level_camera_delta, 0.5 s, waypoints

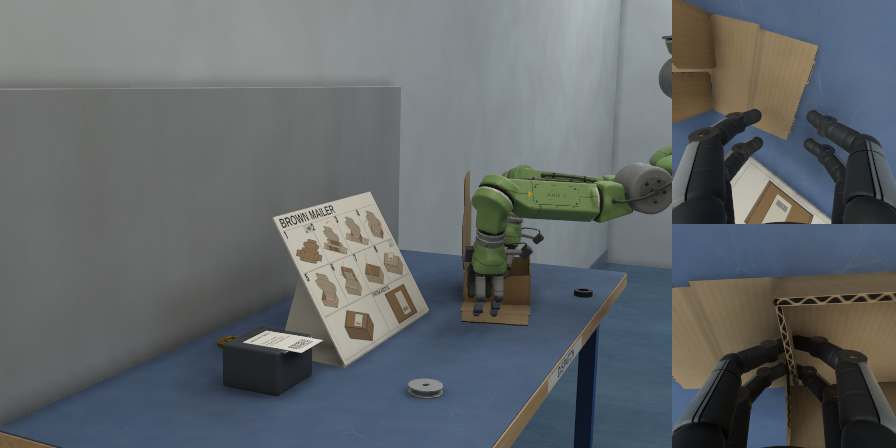R 419 494 2094, -18 98 3, -23 -1 -97, 0, tips 18 2 141, 18 15 141, -18 10 145, -18 -4 144. L 316 460 1728, -1 94 34, 3 34 -94, 50, tips 19 32 146, 18 -33 147, -18 -33 147, -18 33 146. Base. Camera 1350, 0 17 99, 100 0 0

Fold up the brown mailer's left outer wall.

R502513500501500500500t500508496i500488498m500489495r500510495 L505525514500497500496t500499500i500502500m500502500r500498500 B500500500
